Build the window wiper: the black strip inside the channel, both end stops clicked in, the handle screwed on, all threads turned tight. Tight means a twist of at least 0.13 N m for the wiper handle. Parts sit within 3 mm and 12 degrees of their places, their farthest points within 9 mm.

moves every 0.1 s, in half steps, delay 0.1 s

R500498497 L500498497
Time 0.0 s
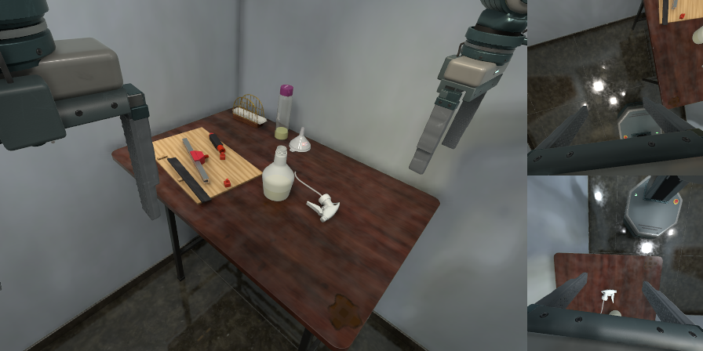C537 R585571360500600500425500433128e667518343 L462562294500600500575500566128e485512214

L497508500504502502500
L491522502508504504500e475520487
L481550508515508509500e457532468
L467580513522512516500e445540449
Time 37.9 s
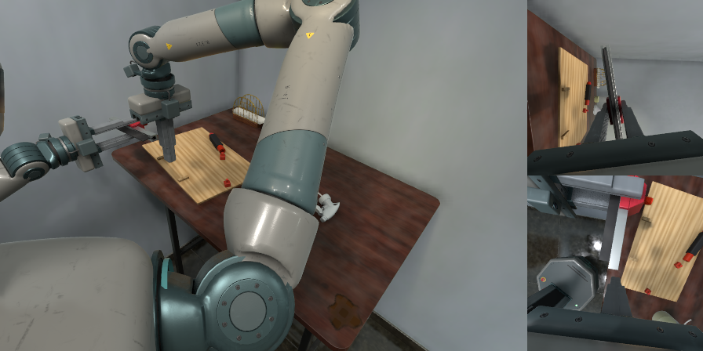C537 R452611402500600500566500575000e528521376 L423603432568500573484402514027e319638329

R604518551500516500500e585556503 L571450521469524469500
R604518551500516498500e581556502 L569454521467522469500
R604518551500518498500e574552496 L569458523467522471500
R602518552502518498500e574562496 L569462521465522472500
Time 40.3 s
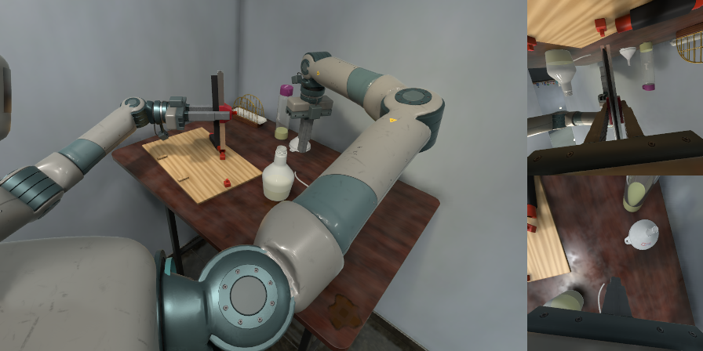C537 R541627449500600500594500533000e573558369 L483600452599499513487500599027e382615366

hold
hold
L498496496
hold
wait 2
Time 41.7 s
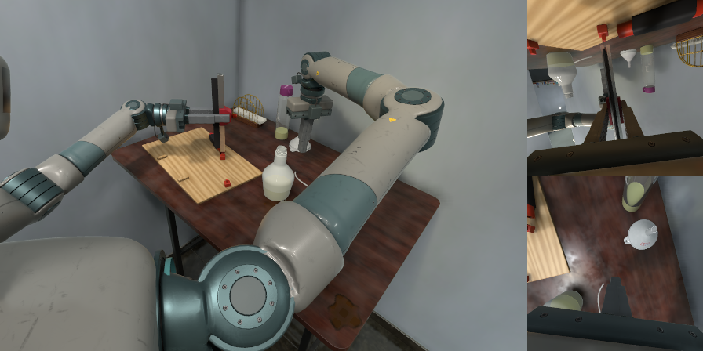C537 R541627449500600500594500533000e572558369 L482602452599499513487501599027e382616366

hold
L500498498
L500500498500502500500
L500502496500502502500
L498504496
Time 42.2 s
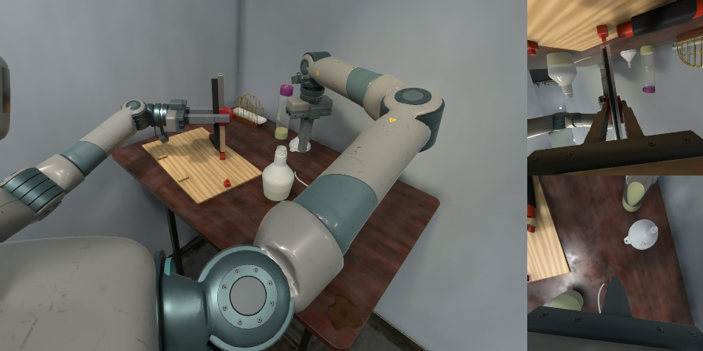C537 R541627449500600500594500533000e573558369 L483602452599499512488501599027e382616366

L498504496
L498504496
L500504496
L500506496
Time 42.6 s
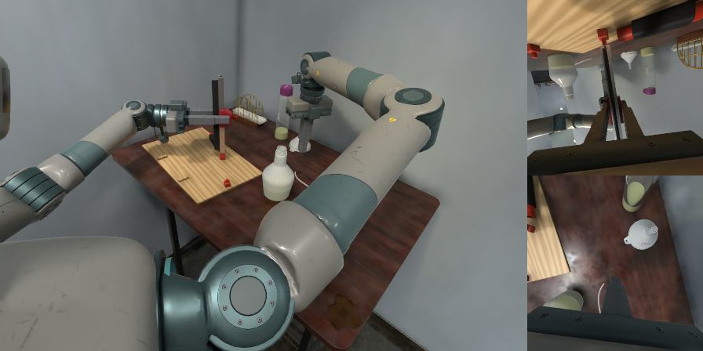C537 R541627449500600500594500533000e573558369 L482603452599500512488500599027e383615366

L498506496
L498506496
L498504496
hold
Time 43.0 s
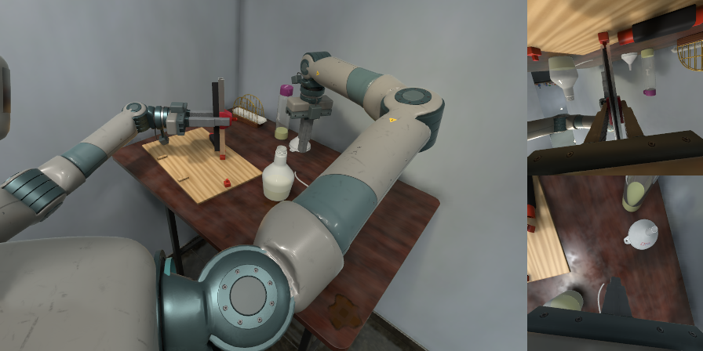C537 R541627449500600500594500533000e573558369 L482605452599500512488500599027e383616366

hold
hold
L500500496
L500504496
L498512498
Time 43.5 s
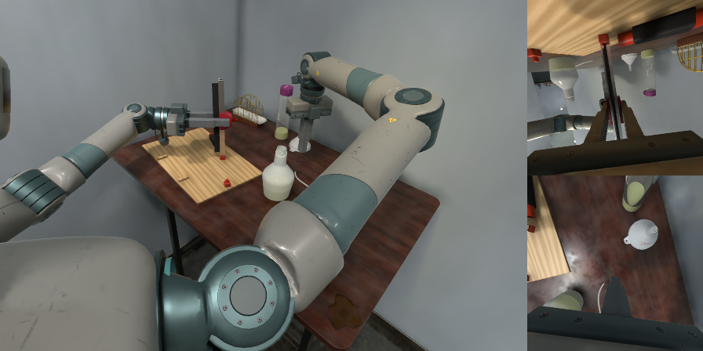C537 R541627449500600500594500533000e573558369 L483606452599500512488500599027e383616366

L498516498
L498520498
L498524498
L498526498
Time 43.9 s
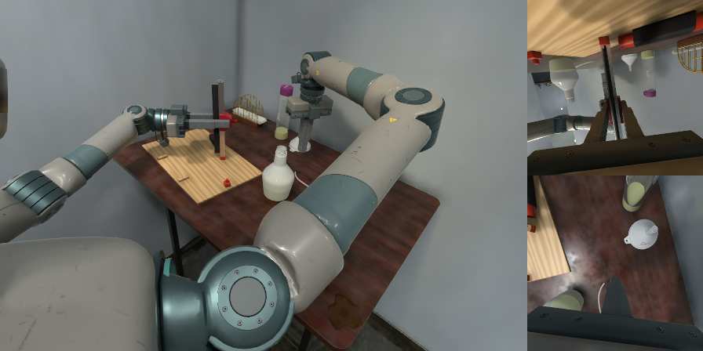C537 R541627449500600500594500533000e573558369 L482606452599500512488500599027e384617366

hold
hold
L500512500
L500496500
L500468498
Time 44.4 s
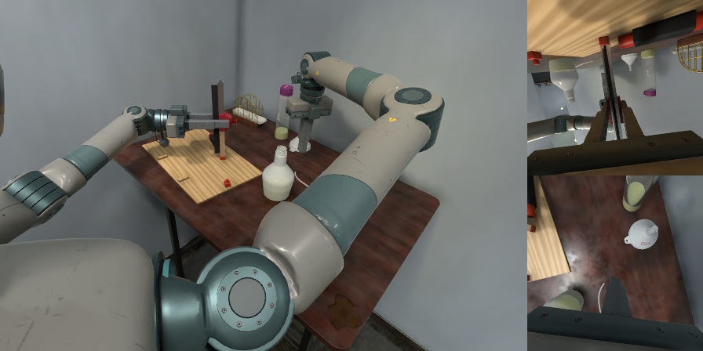C537 R541627449500600500594500533000e572558370 L482606452599499512488500599027e384617366

L498440496
L497424494502500500500e489460511
L497430494
L497456494
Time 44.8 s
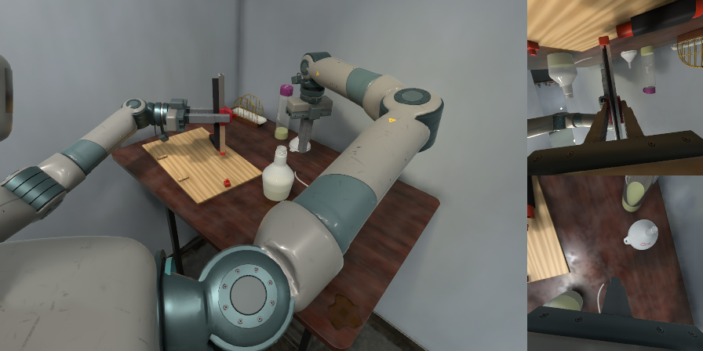C537 R541627449500600500594500533000e573558369 L483600453599501512488501599027e382614367

hold
hold
L500494496
hold
